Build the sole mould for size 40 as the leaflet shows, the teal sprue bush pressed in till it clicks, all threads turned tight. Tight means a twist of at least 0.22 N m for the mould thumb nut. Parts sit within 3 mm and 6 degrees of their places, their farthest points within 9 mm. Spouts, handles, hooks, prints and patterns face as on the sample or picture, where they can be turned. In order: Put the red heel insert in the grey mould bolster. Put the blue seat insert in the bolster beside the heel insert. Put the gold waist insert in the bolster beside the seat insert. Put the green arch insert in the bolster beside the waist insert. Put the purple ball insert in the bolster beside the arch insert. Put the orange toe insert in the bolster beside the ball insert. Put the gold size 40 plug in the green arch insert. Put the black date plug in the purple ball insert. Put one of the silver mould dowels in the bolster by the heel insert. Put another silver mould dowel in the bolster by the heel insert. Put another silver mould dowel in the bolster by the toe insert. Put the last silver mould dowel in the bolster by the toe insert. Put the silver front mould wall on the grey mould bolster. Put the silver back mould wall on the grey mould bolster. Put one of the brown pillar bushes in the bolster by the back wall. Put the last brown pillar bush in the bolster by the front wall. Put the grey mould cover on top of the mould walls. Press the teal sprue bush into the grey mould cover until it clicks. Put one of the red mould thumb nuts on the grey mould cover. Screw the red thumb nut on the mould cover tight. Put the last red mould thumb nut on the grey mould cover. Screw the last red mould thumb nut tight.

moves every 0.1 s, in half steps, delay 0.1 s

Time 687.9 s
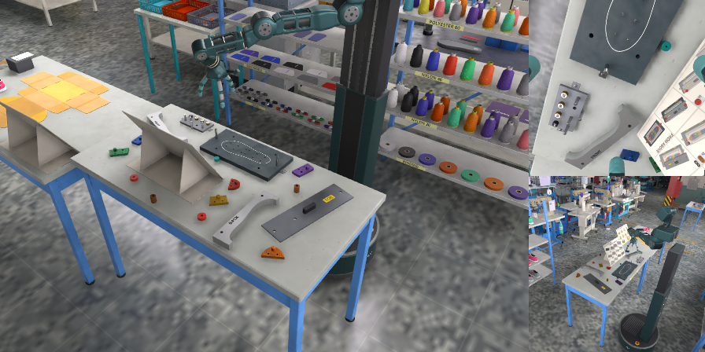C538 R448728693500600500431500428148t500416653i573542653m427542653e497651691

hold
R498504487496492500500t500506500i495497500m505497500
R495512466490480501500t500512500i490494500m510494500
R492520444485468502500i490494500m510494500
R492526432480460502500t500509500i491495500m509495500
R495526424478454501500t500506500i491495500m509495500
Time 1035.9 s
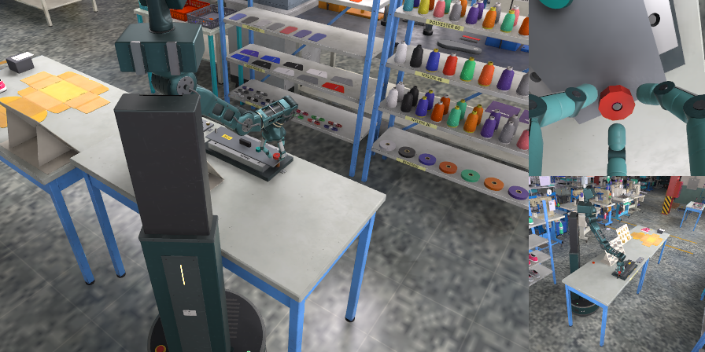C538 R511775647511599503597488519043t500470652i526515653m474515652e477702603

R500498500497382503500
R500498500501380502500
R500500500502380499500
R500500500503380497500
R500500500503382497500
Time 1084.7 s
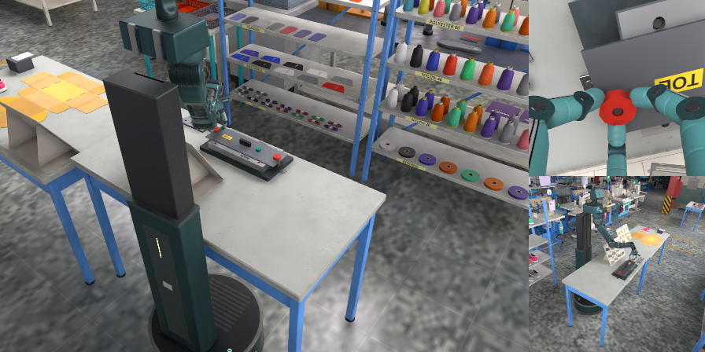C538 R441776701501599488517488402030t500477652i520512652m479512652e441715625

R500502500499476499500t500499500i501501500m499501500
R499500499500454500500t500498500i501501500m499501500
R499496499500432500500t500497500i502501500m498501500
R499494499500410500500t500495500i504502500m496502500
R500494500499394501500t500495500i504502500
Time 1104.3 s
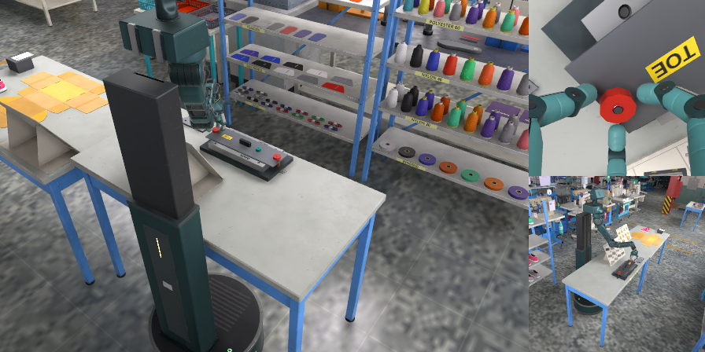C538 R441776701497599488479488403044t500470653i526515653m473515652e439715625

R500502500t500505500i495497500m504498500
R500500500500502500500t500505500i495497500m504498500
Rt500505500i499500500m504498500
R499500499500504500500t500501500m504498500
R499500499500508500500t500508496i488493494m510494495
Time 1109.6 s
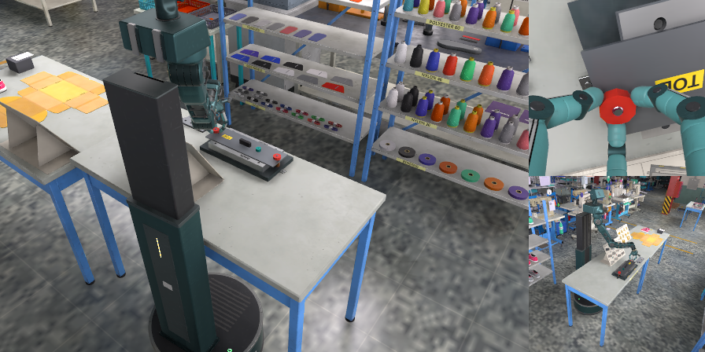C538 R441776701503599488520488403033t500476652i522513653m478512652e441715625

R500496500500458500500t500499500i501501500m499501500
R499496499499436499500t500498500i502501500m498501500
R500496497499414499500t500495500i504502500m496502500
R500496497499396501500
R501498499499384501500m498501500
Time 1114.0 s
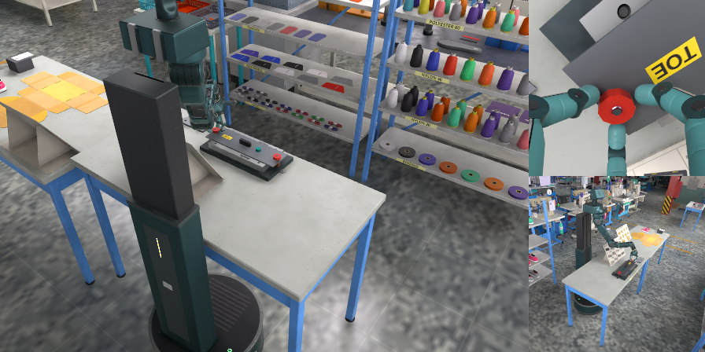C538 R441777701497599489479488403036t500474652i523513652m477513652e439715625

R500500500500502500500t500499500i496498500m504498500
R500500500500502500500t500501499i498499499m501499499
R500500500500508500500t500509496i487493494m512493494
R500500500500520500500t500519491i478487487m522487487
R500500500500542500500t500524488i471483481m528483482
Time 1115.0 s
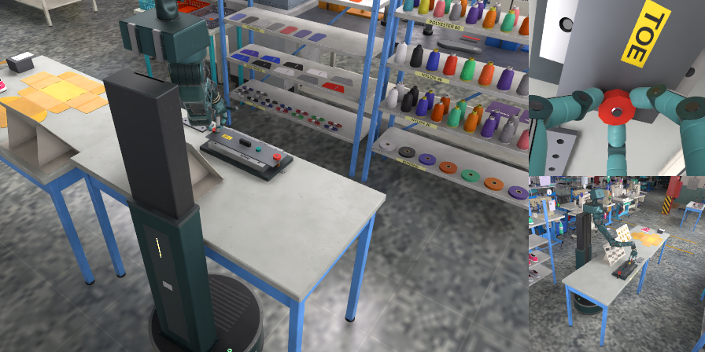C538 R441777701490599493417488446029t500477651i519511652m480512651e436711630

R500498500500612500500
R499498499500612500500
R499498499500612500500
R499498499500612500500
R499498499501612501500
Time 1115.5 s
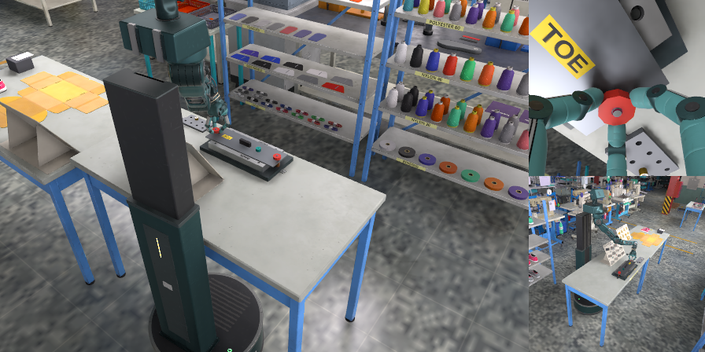C538 R441777701489599505411488543029t500477651i519511652m480512651e435700643

R499498499501612501500
R500498500503614503500
R500498500503614503500
R500498500504612501500
R499498501501612501500
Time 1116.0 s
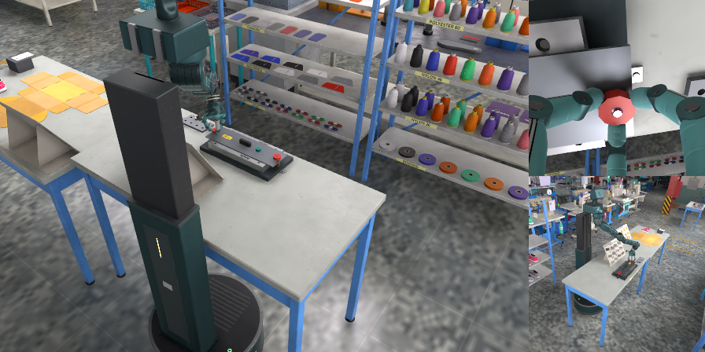C538 R441777701499599514490486599029t500477651i520511652m480512651e440692649

R499498501499612501500
R500498503497614503500
R500498503497612503500
R500498503499614501500
R500498503500614500500
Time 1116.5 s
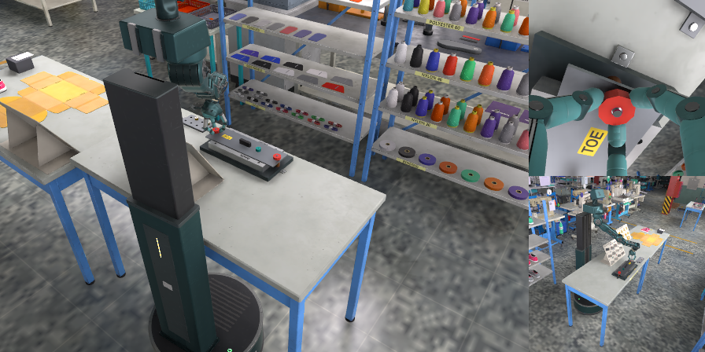C538 R440777701510599507579488560029t500477651i519511651m480512651e444698644

R501498501503614500500
R501498501503614500500
R501500501501614499500
R500500500500606500500
R498500496500594500500t500521490i476486485m529482481
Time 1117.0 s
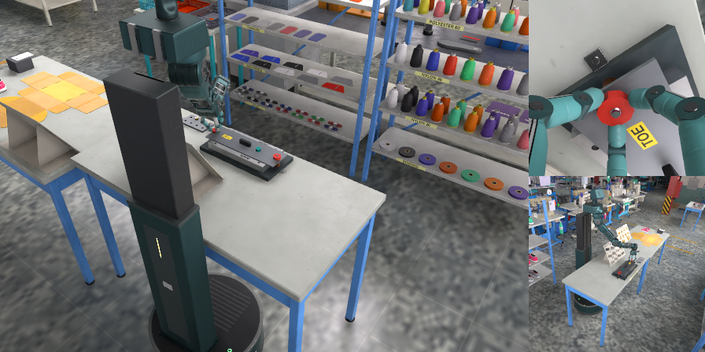C538 R441777702512599495593488466029t500477651i518510651m479512652e444710632

R500500497500582500500
R500502497500574500500
R496502496500564500500
R496502496500554497500i476487485m531481480
R499502499500544497500i475486484m529482481
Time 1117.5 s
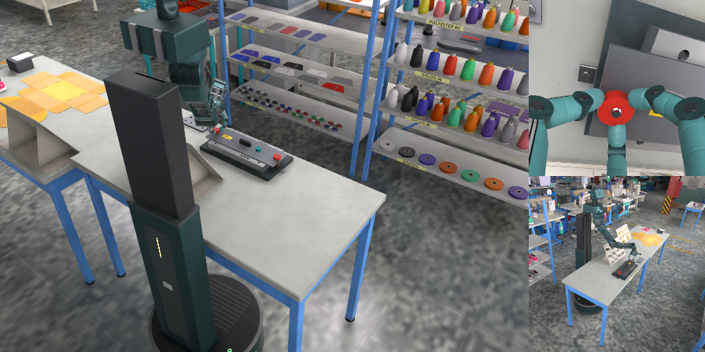C538 R441777701506599490553489416028t500478651i518511651m479512652e442714626

R499502499499536499500m528482481
R500500500499524499500i473485483m528483481
Ri473485483m528483482
Ri473485483m528483481
Ri473485483m528483481
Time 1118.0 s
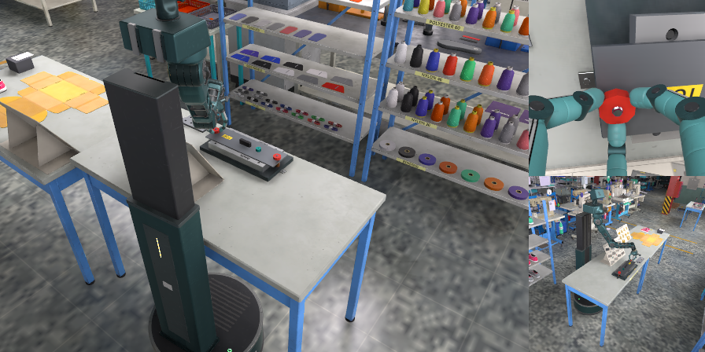C538 R441777701504599489535488407029t500478651i519511652m480512652e441715625

Ri473485483m528483481
Ri473485483m528483482
Rt500512495i484491492m516490491
R500500500500502500500t500501500i498499500m502499500
R500500500500500500500t500499500i501500500m499500500
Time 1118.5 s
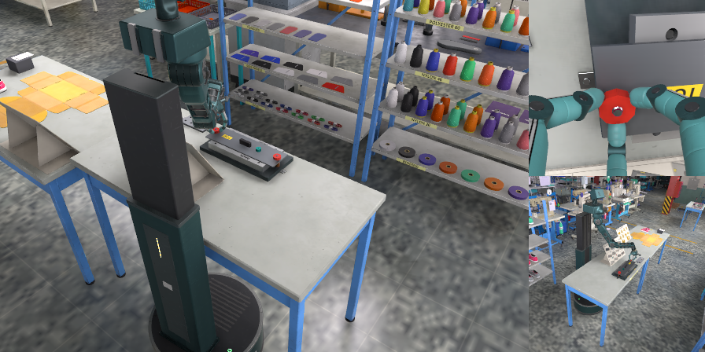C538 R441777701505599489535488407030t500477651i520512652m479512652e441715625

R500500500t500498500i501501500m499501500
R500498500t500498499i501501499m499501499
Rt500498500i501501500m498501500
R500488500t500493501i507504500m494503500
R500472500
R500454497503500500500i505503500
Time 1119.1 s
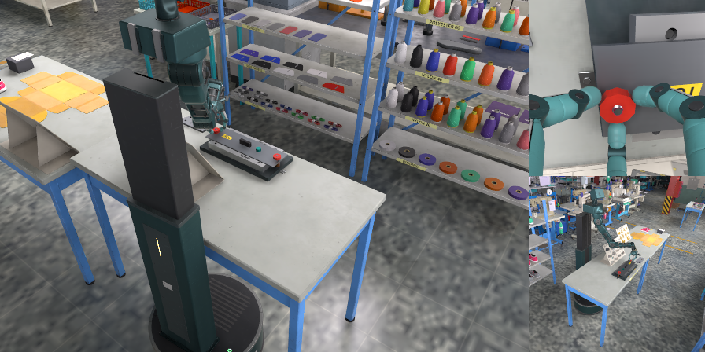C538 R441775701505599489535488407041t500471652i525514652m475515652e441715625

R501436493506500503500
R501426482510502504500t500499500
R502424466512502505500t500499500
R500438453512502505500
R498464455507502504500
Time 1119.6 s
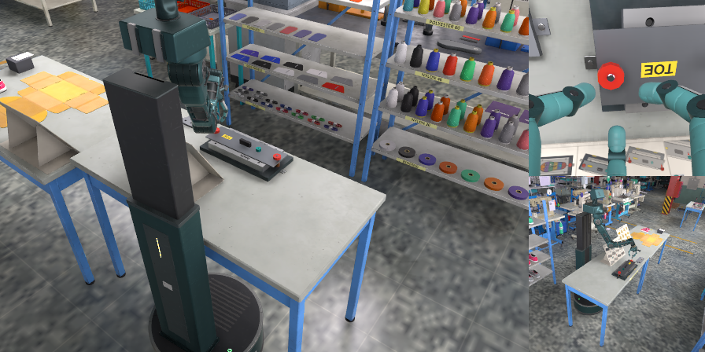C538 R441757697502600497534497406048t500468652i528516652m472516652e442720617

R497486468503500503500
R499498486
hold
hold
hold
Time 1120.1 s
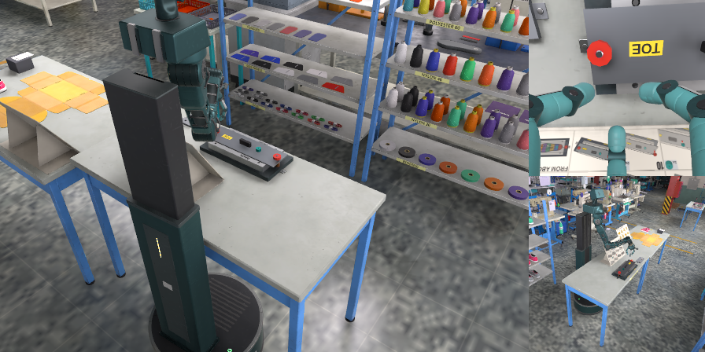C538 R440754691500600500534500406049t500467652i528516652m472516652e442722613

hold
hold
R500498500
hold
hold
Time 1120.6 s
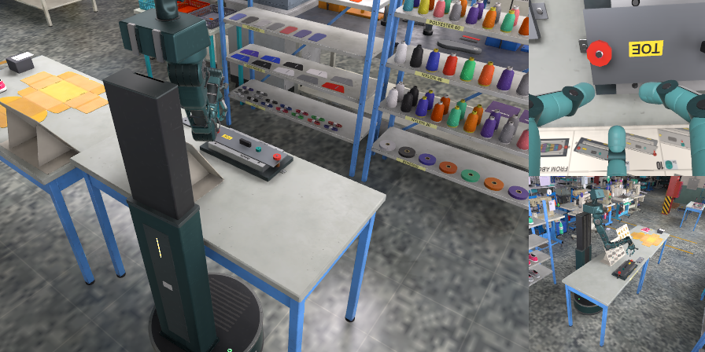C538 R440754691500600500534500406049t500467652i528516652m472516652e442721614

hold
hold
hold
hold
hold
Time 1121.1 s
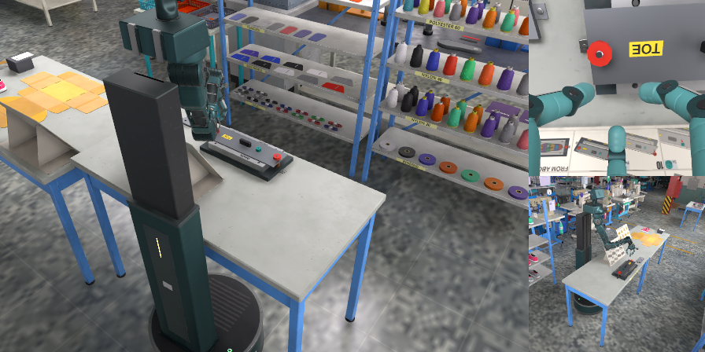C538 R440754691500600500534500406049t500467652i528516652m472516652e442721614

done
